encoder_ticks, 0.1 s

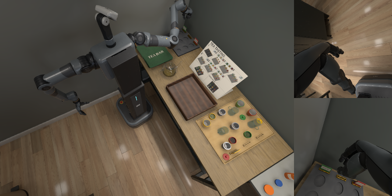R joints -38 60 54 89 33 -80 68, 185 -853 1064, 11 -10 -99, -22 -97 8, 14, tips 17 32 123, 25 63 125, 6 62 124, -13 40 67. L joints 16 95 -94 95 -95 34 -64, 96 472 683, -15 -50 -85, 44 -80 40, 96, tips 17 13 122, 29 -106 123, 6 -107 125, -18 -107 121. Torso joints 688. Base. Camera -702 179 2000, 36 -20 -91, -56 -83 -4
1614,2730,2664,3058,2427,1136,2823,14,17,32,123,25,63,125,6,62,124,-13,40,67,2232,3131,975,3131,973,2439,1322,96,17,13,122,29,-106,123,6,-107,125,-18,-107,121,688,0,0,2048

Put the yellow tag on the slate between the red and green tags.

1589,2728,2740,3133,2442,1031,2815,15,17,32,123,25,63,125,6,62,124,-13,40,67,2232,3131,975,3131,973,2439,1322,96,17,13,122,29,-106,123,6,-107,125,-18,-107,121,688,0,0,2048
